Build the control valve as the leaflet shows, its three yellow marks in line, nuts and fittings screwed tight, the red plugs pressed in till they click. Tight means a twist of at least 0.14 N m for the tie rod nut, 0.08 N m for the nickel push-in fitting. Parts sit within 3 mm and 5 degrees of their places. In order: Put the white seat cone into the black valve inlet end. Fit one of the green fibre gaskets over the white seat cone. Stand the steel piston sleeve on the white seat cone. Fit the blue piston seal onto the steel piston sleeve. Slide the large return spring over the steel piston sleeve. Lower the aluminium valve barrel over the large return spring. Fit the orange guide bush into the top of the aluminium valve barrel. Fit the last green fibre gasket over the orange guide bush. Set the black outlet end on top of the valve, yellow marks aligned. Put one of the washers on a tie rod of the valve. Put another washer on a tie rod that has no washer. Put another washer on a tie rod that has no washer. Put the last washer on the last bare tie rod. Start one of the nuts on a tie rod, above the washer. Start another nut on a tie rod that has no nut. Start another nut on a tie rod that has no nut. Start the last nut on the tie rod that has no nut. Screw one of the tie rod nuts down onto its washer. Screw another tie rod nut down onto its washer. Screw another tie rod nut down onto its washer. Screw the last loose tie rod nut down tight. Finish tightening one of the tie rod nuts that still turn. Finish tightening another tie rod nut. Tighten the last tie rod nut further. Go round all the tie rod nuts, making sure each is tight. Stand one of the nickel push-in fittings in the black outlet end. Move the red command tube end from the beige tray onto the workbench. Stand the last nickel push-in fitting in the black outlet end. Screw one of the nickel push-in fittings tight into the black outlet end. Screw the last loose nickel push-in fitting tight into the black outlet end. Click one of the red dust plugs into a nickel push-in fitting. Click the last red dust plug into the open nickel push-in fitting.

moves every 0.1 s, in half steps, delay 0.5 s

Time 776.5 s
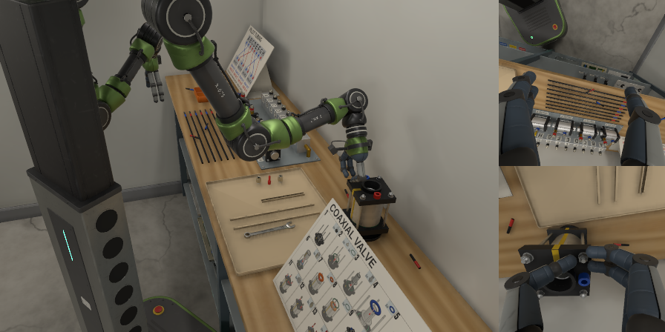C533 R579687511502600501478499598013t500484629i512514630m488515631e498638488 L409662619500600500456500590126t500575645i512426647m488426647e376647539

R513488486527550471500
R513490487528550474500
R516488484534556476500
R523486482544568477500
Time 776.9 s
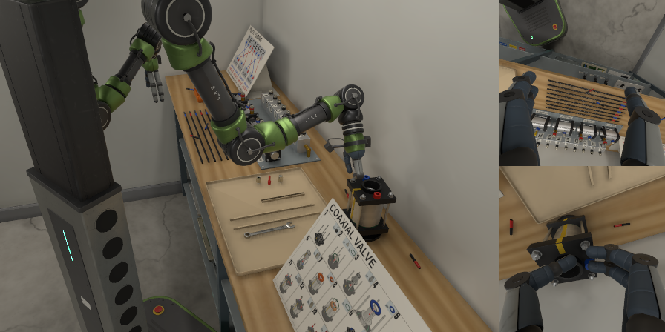C533 R581682509519598507498493600013t500484629i512514630m488515631e493640485 L409662619500600500456500590126t500575645i512426647m488426647e376647539

R527486477551580480500
R531490477558586484500
R532492475561588489500
R534496476563588496500
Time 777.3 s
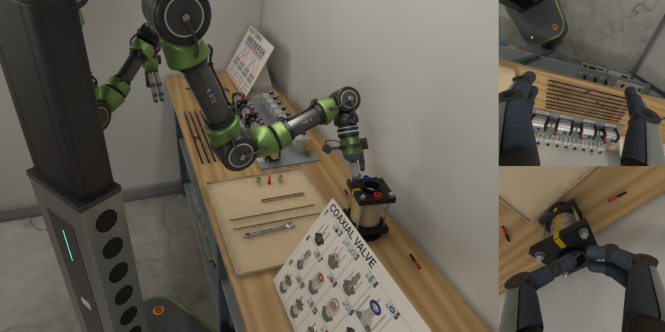C533 R584680508538592512521478595013t500484629i512514630m488515631e489642482 L409662619500600500456500590126t500575645i512426647m488426647e376647539

R534496476563586502500
R536500476561586513500
R536502476558586522500
R536508476555586530500
